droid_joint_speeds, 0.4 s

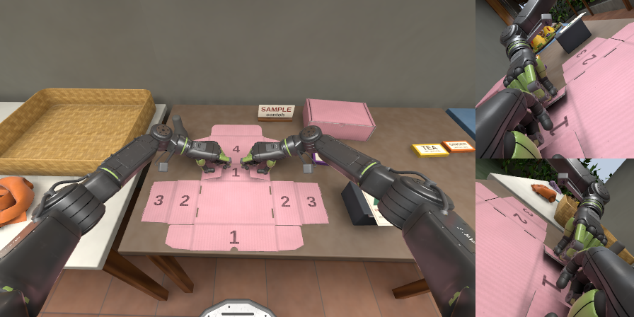R joints 58 24 -71 52 128 -60 -89, 546 -47 20, 0 40 -92, 1 92 40, 17, tips 16 24 106, 17 70 107, 6 43 74, -10 40 66, -22 39 60. L joints 54 22 -58 50 116 -68 -88, 549 60 20, 0 -40 -92, 1 92 -40, 18, tips 16 -24 106, 17 -70 108, 6 -44 74, -10 -40 66, -21 -39 60. Torso joints 427. Base. Head 0 49. Camera 102 0 594, 66 0 -75, 0 -100 0

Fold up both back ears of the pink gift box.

[0.22, 0.25, -0.14, 0.37, -0.24, -0.01, 0.44, 0.81, 0.000, 0.000, 0.000, 0.000, 0.000, 0.000, 0.000, 0.000, 0.000, 0.000, 0.000, 0.000, 0.000, 0.000, 0.000, 0.16, 0.25, -0.10, 0.37, -0.20, -0.05, 0.39, 0.82, 0.001, -0.001, 0.002, 0.000, 0.000, 0.000, 0.000, 0.000, 0.000, 0.000, 0.000, 0.000, 0.000, 0.000, 0.000, 0.001, 0.001, 0.000, 0.000, 0.00, 0.00]
